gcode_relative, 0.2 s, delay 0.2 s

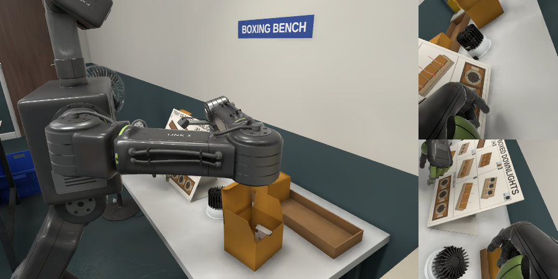R 401 43 220, 10 -4 -99, 28 96 -1, 39, tips 15 10 124, 14 84 125, 6 43 74, -10 40 66, -21 40 59. L 231 321 53, -1 0 -100, -67 74 0, 36, tips 15 -12 124, 15 -82 125, 7 -43 74, -10 -40 66, -21 -39 59. Base. Camera 134 -746 613, 26 90 -36, 95 -30 -3

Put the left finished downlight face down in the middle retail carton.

T1 G91 G1 X3.1 Y6.3 Z-26.3 A1.3 B2.7 C-4.0 S38.9
